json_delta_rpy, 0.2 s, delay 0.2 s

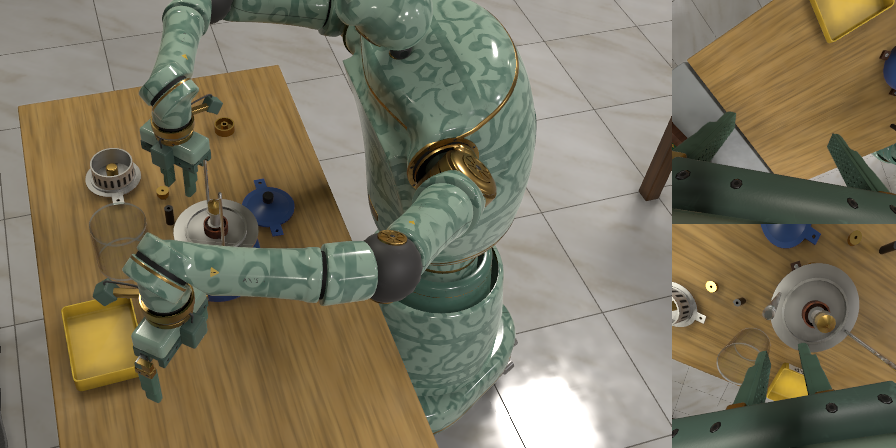R 539 22 220, 0 0 -100, -68 73 0, 34. L 606 419 289, -1 -1 -100, -66 -75 2, 110. Base. Camera 636 1118 1361, -22 -62 -75, -96 28 5

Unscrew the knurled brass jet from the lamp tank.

{"right": {"position": {"x": -13.8, "y": 7.9, "z": -0.1}, "rotation": {"roll": 0.0, "pitch": -0.1, "yaw": -7.8}}}
